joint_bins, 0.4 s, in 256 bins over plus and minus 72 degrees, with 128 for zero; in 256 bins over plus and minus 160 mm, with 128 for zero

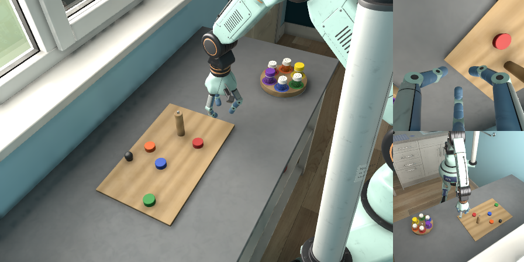R joints -23 43 93 -6 37 -31, 483 209 83, 1 -1 -100, 53 85 -1, 46, tips 0 -31 146, 27 15 147, -27 15 147. Torso joints 278. Base. Camera -308 482 854, 68 -16 -72, -29 -96 -6

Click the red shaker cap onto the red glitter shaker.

113 131 129 126 124 160 82 128 128 128 128 128 128 128 128 128 128 128 128 128
